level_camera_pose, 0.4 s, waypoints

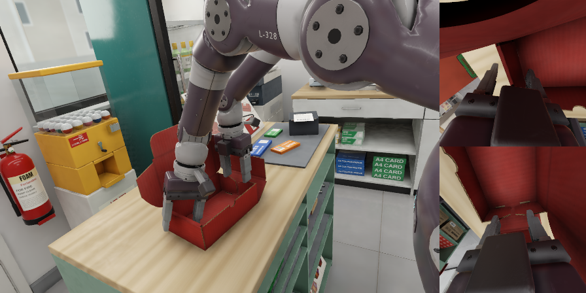R 0 359 676, 0 100 0, -76 -1 66, 59. L -144 384 516, -30 95 -11, 89 32 33, 62. Base. Camera 432, -5 37 93, 99 14 0
R500590419500600500424499566059 L464596379470595489589532533062 B500500500

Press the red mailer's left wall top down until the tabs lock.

R500592419500600500424500566059 L464591382451587508584550476075
